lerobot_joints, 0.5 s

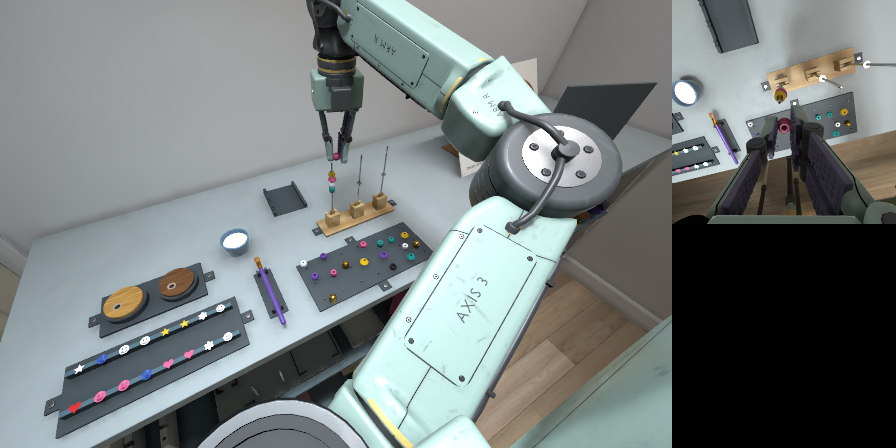R joints 77 114 -76 82 -67 106 28, 675 -272 232, 0 1 -100, -28 -96 -1, 14. Torso joints 618. Base. Head -28 45. Camera 228 -38 524, 63 -33 -71, -46 -89 0
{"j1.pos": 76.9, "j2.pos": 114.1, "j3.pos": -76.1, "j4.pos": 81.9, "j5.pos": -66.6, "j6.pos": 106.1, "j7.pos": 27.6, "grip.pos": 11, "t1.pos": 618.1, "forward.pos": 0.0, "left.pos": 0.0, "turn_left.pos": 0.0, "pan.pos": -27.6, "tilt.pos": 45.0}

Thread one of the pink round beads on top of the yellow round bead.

{"j1.pos": 73.5, "j2.pos": 114.8, "j3.pos": -77.1, "j4.pos": 77.8, "j5.pos": -67.5, "j6.pos": 106.4, "j7.pos": 26.6, "grip.pos": 8, "t1.pos": 618.1, "forward.pos": -0.1, "left.pos": -0.2, "turn_left.pos": 0.0, "pan.pos": -27.6, "tilt.pos": 45.0}
